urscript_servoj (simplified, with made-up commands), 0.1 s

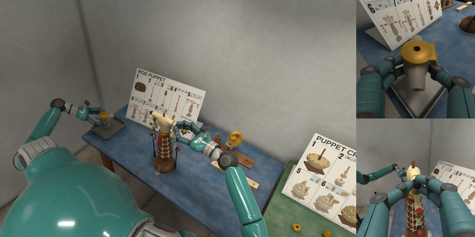R joints 59 57 -24 118 123 -35 43, 470 -10 317, 12 99 -2, 99 -11 2, 3, tips 0 -11 145, 12 7 146, -12 10 146. L joints 13 45 38 92 -82 79 -154, 458 470 77, 62 -61 -50, -70 -71 -1, 34, tips 0 26 145, 12 -25 146, -12 -24 147. Torso joints 402. Base. Camera -80 -380 991, 60 41 -69, 60 -80 4
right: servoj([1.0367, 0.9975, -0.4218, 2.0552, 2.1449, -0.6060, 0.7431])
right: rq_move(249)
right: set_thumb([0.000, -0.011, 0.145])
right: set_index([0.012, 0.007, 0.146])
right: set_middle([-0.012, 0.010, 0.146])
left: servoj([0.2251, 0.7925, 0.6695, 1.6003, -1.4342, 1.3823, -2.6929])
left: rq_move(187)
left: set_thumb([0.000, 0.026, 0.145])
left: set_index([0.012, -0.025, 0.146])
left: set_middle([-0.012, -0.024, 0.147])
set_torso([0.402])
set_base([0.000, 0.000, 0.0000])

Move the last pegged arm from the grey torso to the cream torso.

right: servoj([1.0512, 0.9912, -0.4398, 2.0554, 2.1292, -0.5924, 0.7564])
right: rq_move(255)
right: set_thumb([0.000, 0.001, 0.138])
right: set_index([0.012, -0.002, 0.142])
right: set_middle([-0.012, -0.003, 0.141])
left: rq_move(216)
left: set_thumb([0.000, 0.010, 0.140])
left: set_index([0.012, -0.013, 0.143])
left: set_middle([-0.012, -0.013, 0.144])
